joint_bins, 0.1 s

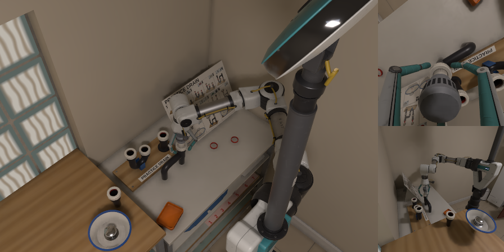R joints 99 48 -104 107 91 -80 29, 591 -221 125, 0 0 -100, 87 50 0, 61, tips 0 -38 199, 32 18 199, -31 18 199. Torso joints 313. Base. Camera -141 495 1522, 44 -46 -77, -72 -69 0

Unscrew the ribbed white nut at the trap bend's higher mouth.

133 128 132 128 134 122 132 90 128 128 128 128 128 128 128 128 128 128 128 128 128
